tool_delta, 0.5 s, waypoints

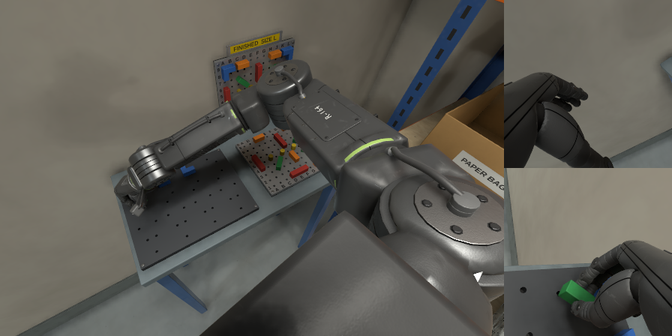R -291 553 301, 0 100 0, -96 0 27, 10, tips 12 27 104, 21 49 106, 6 50 105, -8 34 50, -18 33 45. L -425 271 106, 0 100 0, 62 0 -78, 81, tips 13 10 103, 18 -89 104, 3 -90 105, -11 -90 102, -24 -88 86. Base. Head -38 53. Camera 1480, 0 80 60, 100 0 0

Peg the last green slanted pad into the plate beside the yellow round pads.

R444448467500500542490t502517494i497489496m499491496r500501497l500501498 L500500500 B500500500
